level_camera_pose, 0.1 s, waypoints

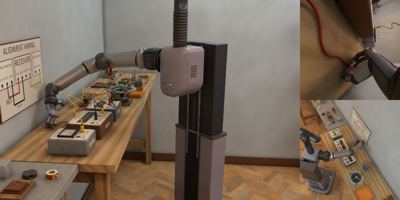R -490 559 1528, -34 91 -24, 57 0 -82, 7, tips 14 26 90, 15 54 91, 6 37 62, -8 34 56. Base. Camera 1418, 0 26 96, 100 0 0
R377640632466591476557500418007t500500500i500500500m500500500r500500500 B500500500

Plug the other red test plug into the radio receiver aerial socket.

R377640632466591476558500418005i500496501m500499500r500500499
